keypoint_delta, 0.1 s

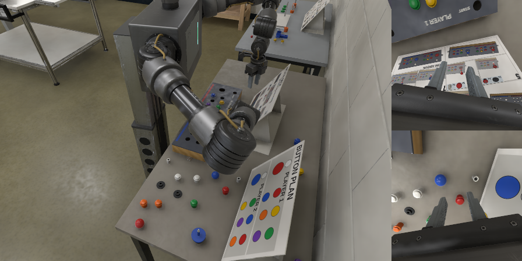R 120 791 592, 0 100 0, 100 0 -4, 40. L 287 706 1046, 0 100 0, 78 -1 63, 40. Base. Camera 907, -1 70 71, 100 1 0

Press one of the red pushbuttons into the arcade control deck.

R498500501501499499501499498 L499500500499499501499499501 B484501445
